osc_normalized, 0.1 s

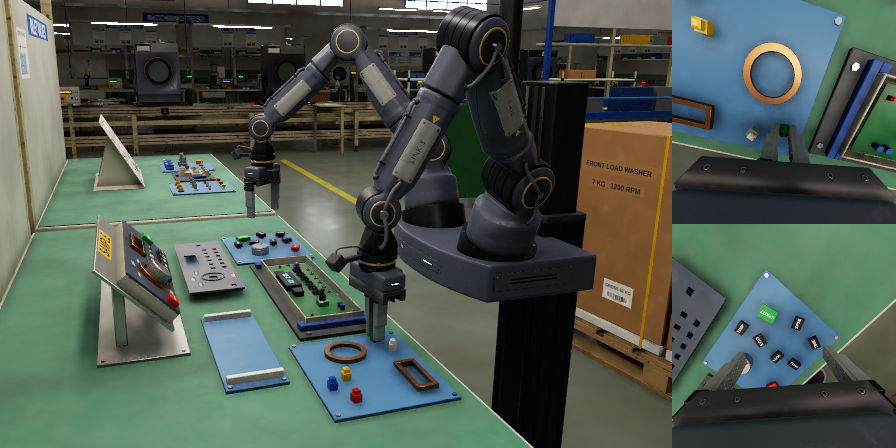R 446 -404 919, 0 0 -100, -70 -71 -1, 110. L 395 291 845, 0 0 -100, 18 -98 0, 12. Base. Camera 795 1245 1302, -31 -92 -24, -95 32 1

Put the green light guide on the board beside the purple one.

[0.000, 0.000, 0.000, 0.000, 0.000, 0.000, -1.00, 0.001, -0.007, 0.023, 0.000, 0.000, 0.000, 0.86, 0.000, 0.000, 0.000]
